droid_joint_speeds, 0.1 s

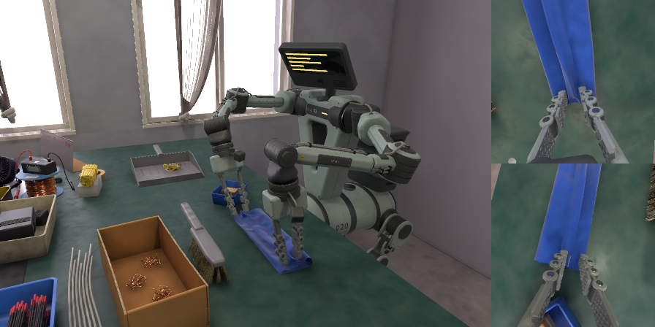R joints 98 -13 -100 49 120 -72 -30, 564 262 795, -12 36 -92, 99 -2 -14, 23. L joints 76 63 -61 69 79 -111 -87, 549 520 793, -14 0 -99, -99 0 14, 24. Torso joints 239. Camera 928 1109 1244, -39 -86 -32, -91 41 0

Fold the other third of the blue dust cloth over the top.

[-0.03, -0.07, 0.02, -0.19, 0.00, -0.07, -0.10, 0.73, 0.02, -0.04, 0.00, -0.06, -0.02, -0.01, -0.02, 0.73, 0.000]
